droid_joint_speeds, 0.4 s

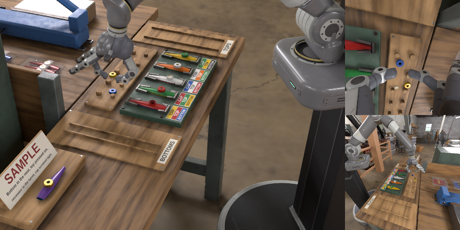R joints 1 42 -26 96 15 44 -23, 644 -219 45, 14 -8 -99, 87 -46 16, 26, tips 0 -25 158, 30 123 159, 0 24 160, -30 125 157. Torso joints 793. Base. Camera 790 1213 976, -19 -78 -60, -97 23 1

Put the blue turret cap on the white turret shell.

[0.01, 0.03, 0.01, 0.00, 0.02, -0.03, 0.00, 0.83, 0.000, 0.000, 0.000, 0.000, 0.000, 0.000, 0.000, 0.000, 0.000, 0.000, 0.000, 0.000, 0.000, 0.000, 0.000, 0.000]
